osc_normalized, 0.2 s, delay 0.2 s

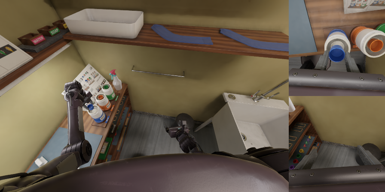R 362 -239 986, 78 0 -62, 0 -100 0, 104. L 556 356 1024, 0 0 -100, 88 -48 0, 40. Base. Head -7 53. Camera 129 -10 1649, 60 -7 -80, -12 -99 0

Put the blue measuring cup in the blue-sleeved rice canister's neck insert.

[0.001, 0.003, 0.001, 0.000, 0.000, 0.000, -0.89, 0.002, 0.004, -0.097, 0.000, 0.000, 0.000, 0.32, 0.000, 0.000, 0.000, 0.000, 0.000]
